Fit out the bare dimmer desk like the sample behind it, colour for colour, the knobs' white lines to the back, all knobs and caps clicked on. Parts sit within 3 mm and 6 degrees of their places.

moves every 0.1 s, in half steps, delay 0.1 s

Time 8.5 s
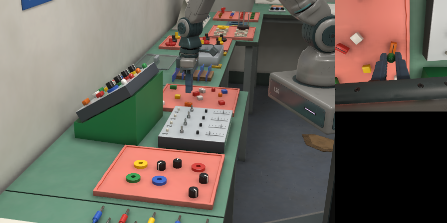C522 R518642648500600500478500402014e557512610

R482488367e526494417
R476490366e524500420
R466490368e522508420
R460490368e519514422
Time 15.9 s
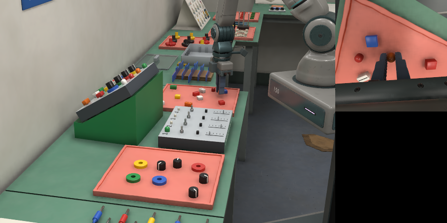C522 R549650679499600499530500405015e565510649

R456446422502508500500
R443464401502514500500
R437480390500518498500
R435488390500522500500
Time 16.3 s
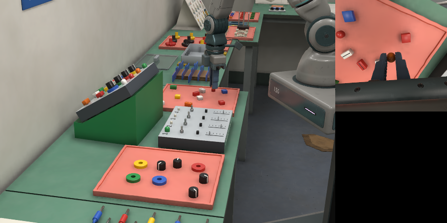C522 R538642661500600500522500402015e565505629

R437492390500526500500
R437492390500526500500
R437492388498526500500
R435492390498526500500e496516408
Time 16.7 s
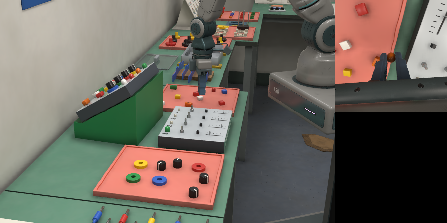C522 R525640638500600500505500400015e563507611

R435490390500526502500e498520407
R435490388500526502500
R435492388500524500500
R437498392498522500500
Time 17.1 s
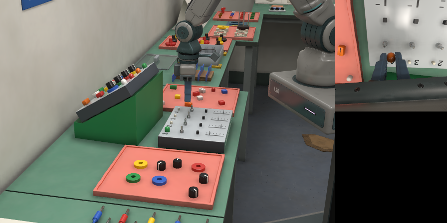C522 R512638616500600500487500401015e563511593

R440510398500516500500
R450520410500510502500
R467530442
R484530472498502500500
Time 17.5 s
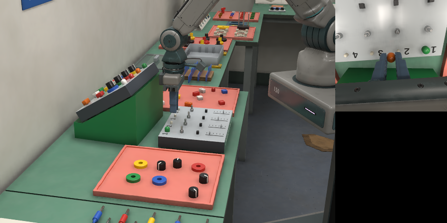C522 R502641598500600501479501402015e561519581

R495522495
hold
hold
hold
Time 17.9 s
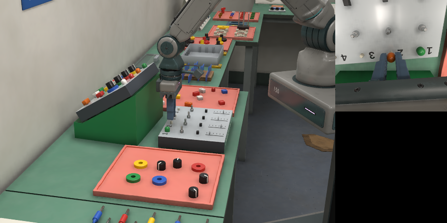C522 R501644597500600500478500402015e559520581

hold
R500504502
R500508502
R500512500
R498512500
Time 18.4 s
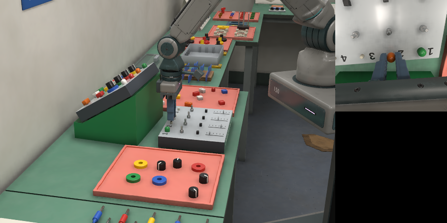C522 R502645598500600500478500402015e558521582

R500512500
R500514500
R500522500
R500528500
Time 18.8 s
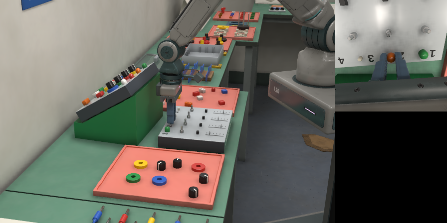C522 R501648598500600500478500402015e557523582

R500526502
R500522500
R500506500
R500494500
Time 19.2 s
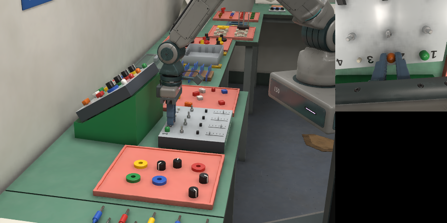C522 R501649598500600500478500402015e556523582

R500492500
R500490500
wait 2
R500490500500500502511
Re507498493
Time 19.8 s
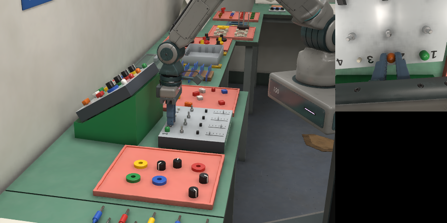C522 R501649598500600500478500402015e557523582

hold
hold
R502494502
R503478508
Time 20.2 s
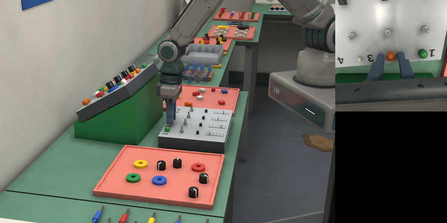C522 R501648598499600500478500402026e558522581

R512464527
R527460561
R540468593500500498503
R550482616
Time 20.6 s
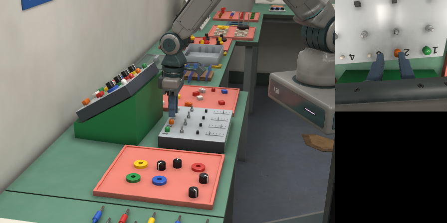C522 R505641605499600500478500402026e561515587

R553494624500500500503
R555500625
R555500625
R555502623e493488574
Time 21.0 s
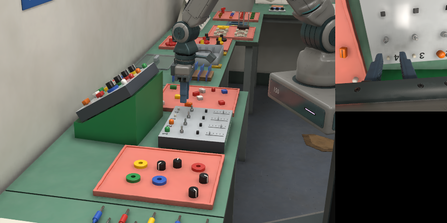C522 R516640630499600500478499402030e561510604

R555502623
R555502623
R553502626
R553502626
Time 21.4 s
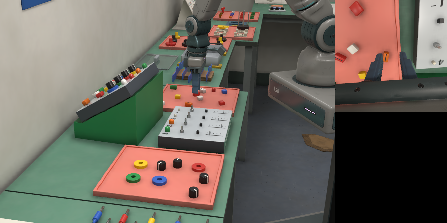C522 R527640655499600500478499402030e560508620

R555502625
R555504625
R552512620
R547522612
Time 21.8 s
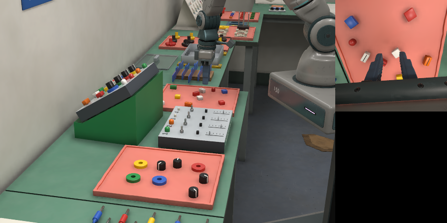C522 R538641680499600500478500402030e561510638

R537532587e490532566
R522536551e486532544
R509530519e487524524
R501516504e494510511
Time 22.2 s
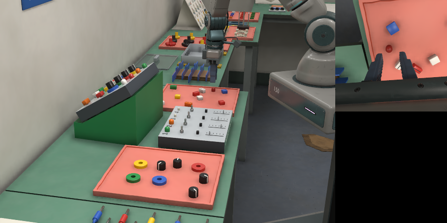C522 R544647696499600500478499402030e559516649

Re498502502
R500500498
hold
R502502500
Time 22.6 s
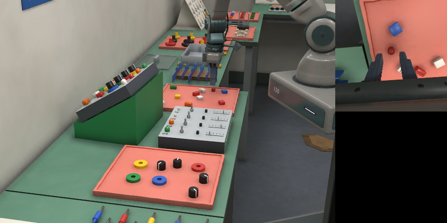C522 R544648696499600500478500402030e559516649

R500514500500500498500
R500526500
R498534500
R500532500
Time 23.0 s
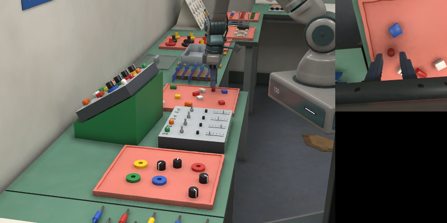C522 R544652696500600500478500402030e557519651

R500522498
R500512500500500500470
hold
hold
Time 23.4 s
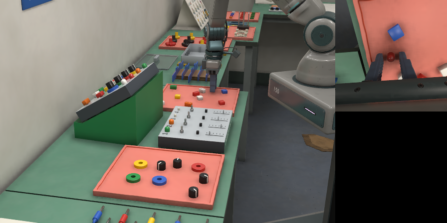C522 R544656696500600500478500402015e556521653

hold
R500498500
R500486498
R494470489
R482458460
